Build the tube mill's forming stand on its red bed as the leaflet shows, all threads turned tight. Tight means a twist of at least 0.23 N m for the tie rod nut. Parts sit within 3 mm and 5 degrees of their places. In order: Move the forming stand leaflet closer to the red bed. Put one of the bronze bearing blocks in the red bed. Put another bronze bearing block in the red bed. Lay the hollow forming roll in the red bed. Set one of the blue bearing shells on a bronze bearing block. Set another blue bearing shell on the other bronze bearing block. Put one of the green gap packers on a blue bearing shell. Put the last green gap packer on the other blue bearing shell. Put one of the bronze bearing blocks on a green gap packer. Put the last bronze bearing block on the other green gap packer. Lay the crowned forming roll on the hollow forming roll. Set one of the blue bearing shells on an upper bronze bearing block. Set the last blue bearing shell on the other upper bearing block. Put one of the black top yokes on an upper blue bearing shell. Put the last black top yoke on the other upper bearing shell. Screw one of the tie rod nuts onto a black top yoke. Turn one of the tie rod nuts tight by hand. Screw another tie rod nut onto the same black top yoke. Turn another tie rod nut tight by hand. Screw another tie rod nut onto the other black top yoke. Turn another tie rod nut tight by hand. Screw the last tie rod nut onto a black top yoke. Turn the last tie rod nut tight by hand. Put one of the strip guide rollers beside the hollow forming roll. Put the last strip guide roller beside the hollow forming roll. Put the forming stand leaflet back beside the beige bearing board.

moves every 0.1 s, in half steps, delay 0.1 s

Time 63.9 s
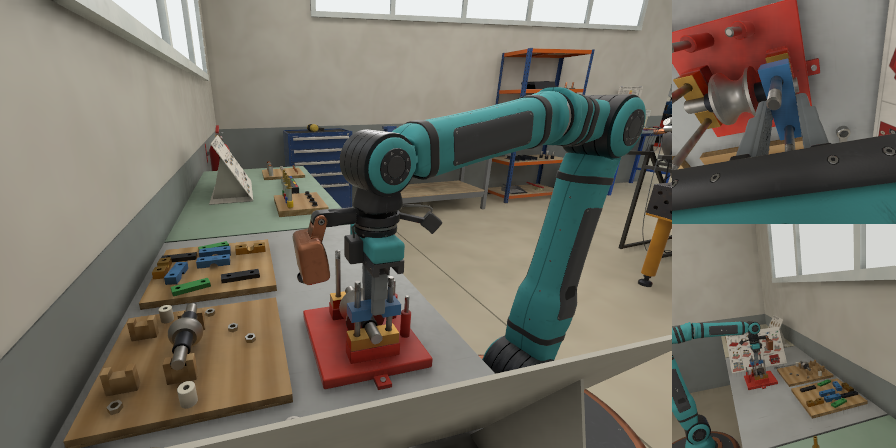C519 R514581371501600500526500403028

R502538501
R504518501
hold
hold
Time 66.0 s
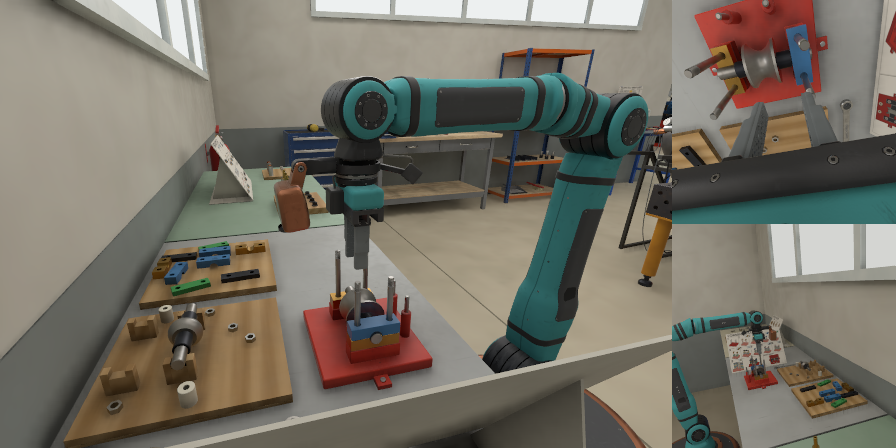C519 R506562379500600499526499403038

R407522587
R404524590
R404528590
R404528590
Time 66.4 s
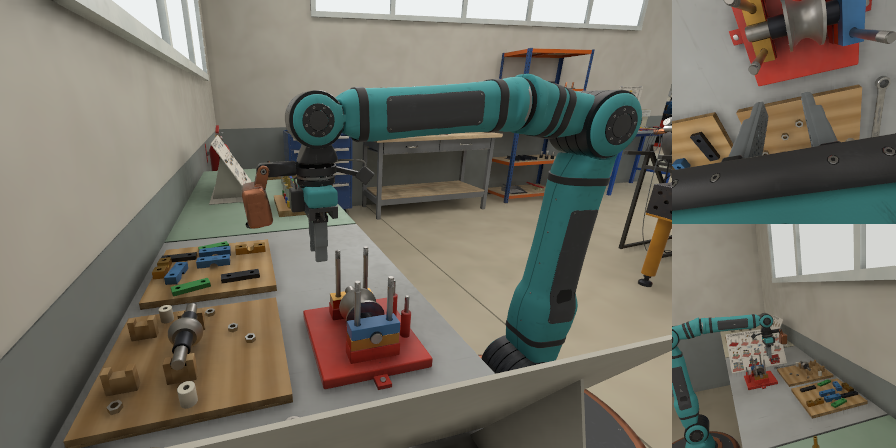C519 R489566394501600499526499403038

R404528590
R404530590
R404530588
R404530588
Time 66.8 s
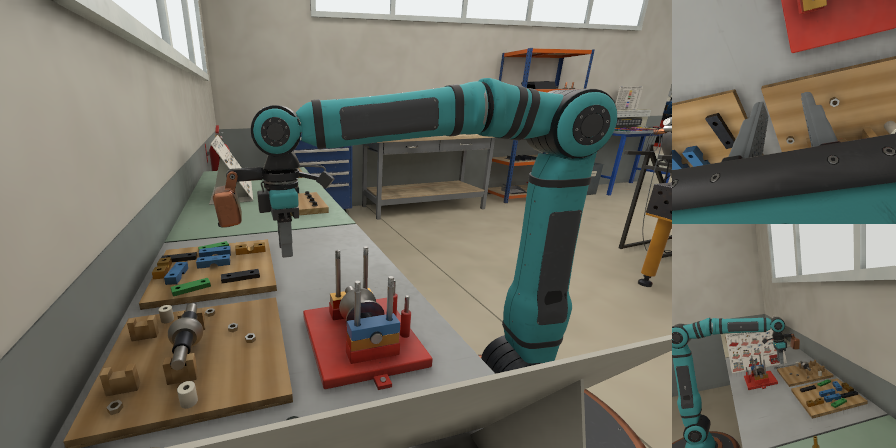C519 R472572410501600499526499403038

R404530588
R404530588
R404530588
R404530588
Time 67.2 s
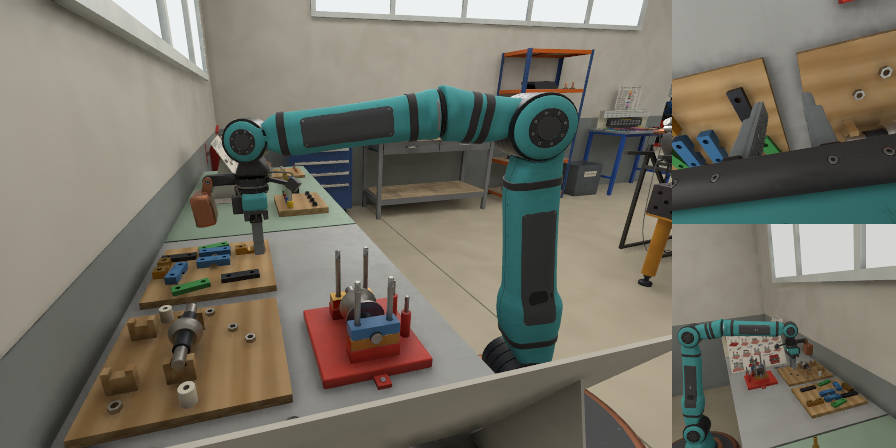C519 R454577425501600499526499403038

R404530588
R405530587
R405530587
R407530585
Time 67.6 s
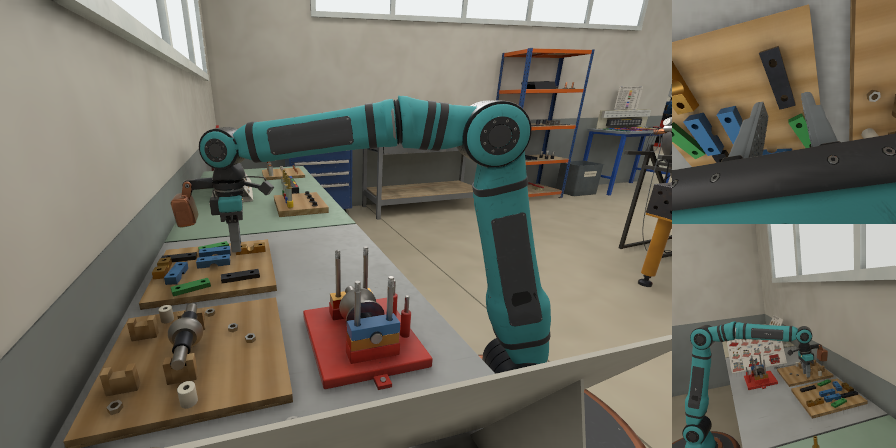C519 R437583441501600499526499403038

R410530582
R418530576
R432532563
R453536544
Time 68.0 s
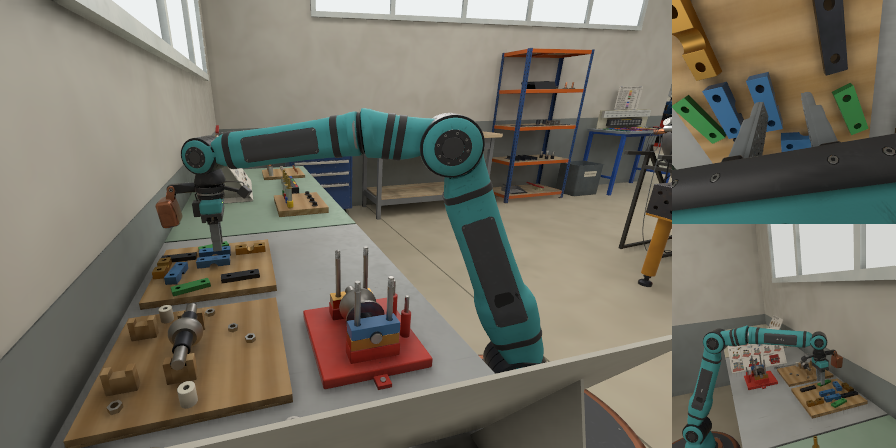C519 R421589456501600499526499403038

R473530524
R489516510
hold
hold
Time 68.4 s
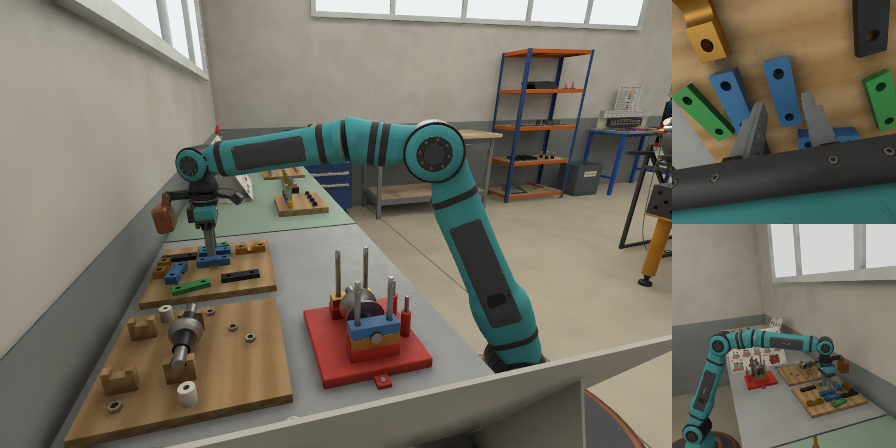C519 R416594460500600499526499403038

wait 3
R503496497
hold
R503496497
hold
hold
R502512499
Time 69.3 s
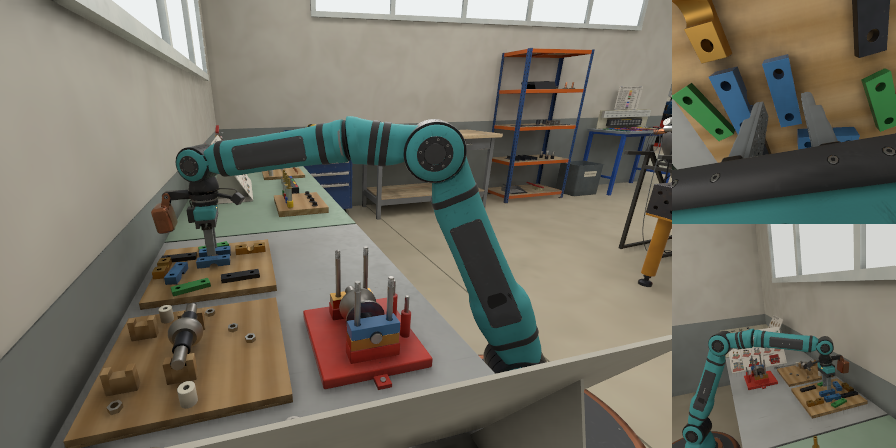C519 R416594460500600500526500403038

R502526499
R502532499
R502526499
R502514499
